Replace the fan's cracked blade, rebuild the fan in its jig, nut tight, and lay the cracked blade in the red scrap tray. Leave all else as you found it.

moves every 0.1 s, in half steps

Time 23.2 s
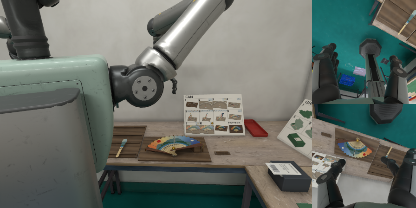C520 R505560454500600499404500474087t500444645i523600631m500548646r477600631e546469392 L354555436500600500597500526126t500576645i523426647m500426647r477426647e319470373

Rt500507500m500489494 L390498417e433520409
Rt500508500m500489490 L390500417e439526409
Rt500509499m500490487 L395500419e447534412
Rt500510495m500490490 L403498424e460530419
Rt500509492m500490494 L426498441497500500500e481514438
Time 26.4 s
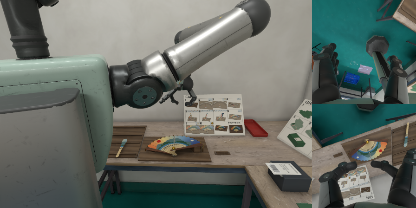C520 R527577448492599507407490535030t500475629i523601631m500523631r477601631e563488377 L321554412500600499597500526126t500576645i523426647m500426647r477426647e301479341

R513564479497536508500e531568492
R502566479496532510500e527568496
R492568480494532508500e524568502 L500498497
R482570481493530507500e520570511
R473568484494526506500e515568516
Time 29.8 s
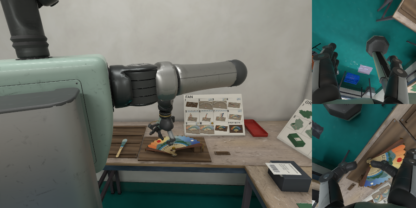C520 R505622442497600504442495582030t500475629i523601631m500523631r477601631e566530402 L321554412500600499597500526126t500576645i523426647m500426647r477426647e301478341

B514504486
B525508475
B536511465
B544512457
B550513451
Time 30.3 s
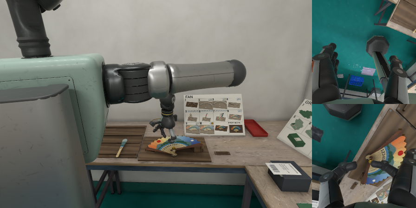C520 R508622448498600505453495588030t500475629i523601631m500523631r477601631e565530402 L321555440500600499599500514126t500576645i523426647m500426647r477426647e295478368

B553514448
B555515445
B552514448
B548513452
B542511458
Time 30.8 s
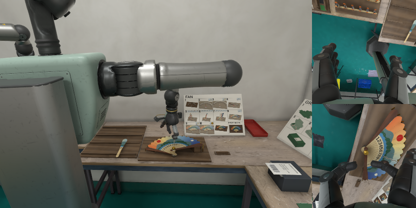C520 R514622457498600505469495595030t500475629i523601631m500523631r477601631e562530401 L329555482500600499600500496126t500576645i523426647m500426647r477426647e290478420

B533509467
B522506478
B511503489
hold
hold
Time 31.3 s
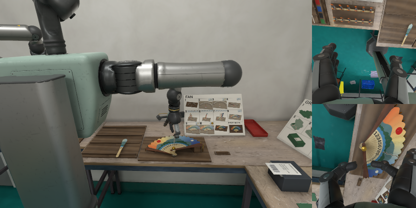C520 R518622460499600505476495597030t500475629i523601631m500523631r477601631e561530400 L335554498500600499599500489126t500576645i523426647m500426647r477426647e291479439

hold
hold
L500502506500500500500
hold
hold
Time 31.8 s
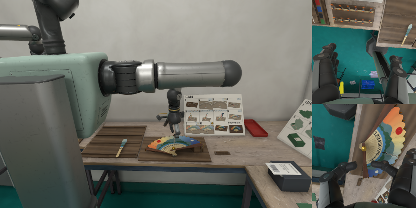C520 R518622461499600505476495597030t500475629i523601631m500523631r477601631e561530401 L335554499500600499599500489126t500576645i523426647m500426647r477426647e291478439

hold
hold
R499516499500498500500t500499500i500502498m500499500r500502498
R497534503
R497554506500496500500t500503499i500501499m500494498r500501499
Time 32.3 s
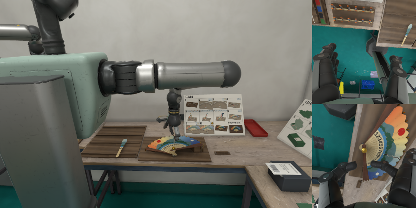C520 R517627461498600505475495597030t500475629i523600631m500522630r477600631e561530402 L335554498500600500599500489126t500576645i523426647m500426647r477426647e291478439

R497566506500494500500t500501500i500502498m500499500r500502498
R497568503501494499500t500502499m500497499
R500562500t500501500i500504496m500502501r500504496
R500550500i500504496r500504496
R499536499
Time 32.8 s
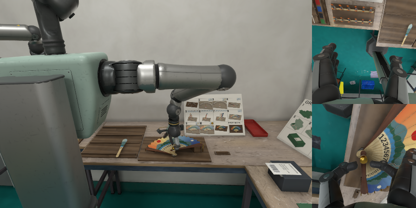C520 R517644462499600505471495596026t500477629i523600632m500521630r477600632e560534409 L335554498500600500599500489126t500576645i523426647m500426647r477426647e291478439

R499526499
R500518497
R500508497
R500502497
hold
hold
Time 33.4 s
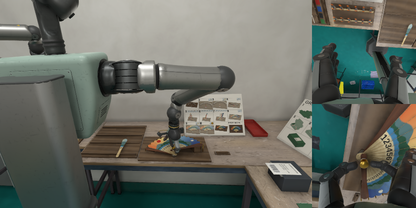C520 R517647462499600505472495596027t500477629i523600632m500521631r477600632e560536410 L335554498500600500599500489126t500576645i523426647m500426647r477426647e291478439

R496500499500498500500
R494500500
hold
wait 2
Rt500504500i500503497m500497500r500503497
Rt500505500m500495500
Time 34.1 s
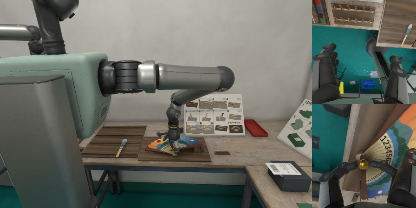C520 R516648462498600505471495595026t500477629i523599632m500521631r477599632e559536411 L335554498500600499599500489126t500576645i523426647m500426647r477426647e291478439

Rm500495500
Rt500504500m500495500
Rm500495500
Rt500498500m500498500
Rt500504497i500502498m500491495r500502498
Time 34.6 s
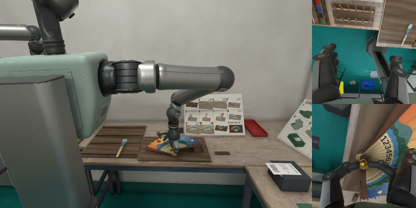C520 R516648462498600505471495595016t500481629i523599632m500515631r477599632e559536411 L335554498500600500599500489126t500576645i523426647m500426647r477426647e291478439

Rt500511493i500499500m500482488r500499500
Rt500516489i500496503m500476482r500496503
Rt500515491i500495504m500478485r500495504
Rt500516491i500496503m500477485r500496503
hold
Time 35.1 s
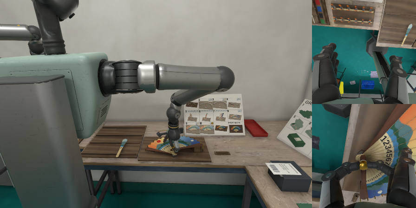C520 R516648462498600505471495595012t500483627i523591638m500513629r477591638e559536411 L335554498500600499599500489126t500576645i523426647m500426647r477426647e291478439

Ri500498501r500498501
hold
Ri500498501m500476484r500498501
R499498499500492500500i500496502r500496502
R499498499500480500500i500495503r500495503
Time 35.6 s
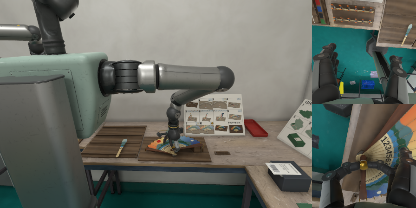C520 R516648462498600505467495594012t500484627i523587641m500513629r477587641e559536411 L335554498500600499599500489126t500576645i523426647m500426647r477426647e291478439

R500498497500472500500
R500498497500468500500i500495502r500495502
R500498497500466500500
R499498499500466500500
R499498499500468500500i500496502r500496502
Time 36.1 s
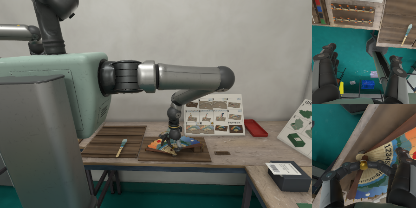C520 R516648462497600504443495582012t500484627i523581644m500513629r477581644e559536410 L335554498500600499599500489126t500576645i523426647m500426647r477426647e291478439

R499498499500468500500
R500498497500466500500e499496507
R500498497500466500500
R499498499500468500500
R499498499500468500500
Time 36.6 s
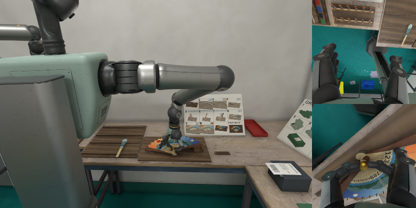C520 R516648462495600503419495559012t500484627i523578645m500513629r477578645e559535411 L335554498500600499599500489126t500576645i523426647m500426647r477426647e291478439

R499498499500468500500
R500498497500466500500
R500498497500474500500
hold
hold
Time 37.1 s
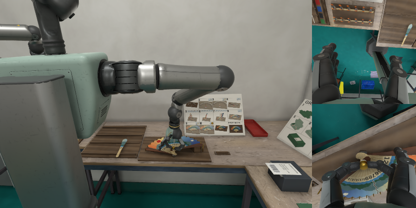C520 R516648462495600502409495541012t500484627i523578645m500513629r477577645e559535411 L335554498500600499599500489126t500576645i523426647m500426647r477426647e291478439

hold
hold
R499498499501476499500
R499498499501448499500
R499498496500420500500
